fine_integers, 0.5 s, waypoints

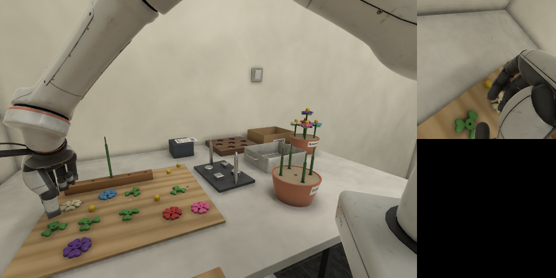R 834 64 60, 0 0 -100, 93 -37 0, 25, tips 24 34 155, 24 99 157, 9 62 105, -14 57 94, -30 56 85. Base. Camera 290 298 365, 37 -89 -27, -92 -38 -1
83430,6383,6040,25986,17609,-51,2529,2356,3391,15466,2400,9938,15688,868,6162,10539,-1411,5712,9380,-3048,5566,8492,0,0,0

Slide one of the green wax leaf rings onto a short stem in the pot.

83232,6462,760,25852,17829,-84,2519,2360,3393,15466,2401,9941,15684,840,6165,10467,-1419,5731,9355,-3017,5570,8498,-16,8,0
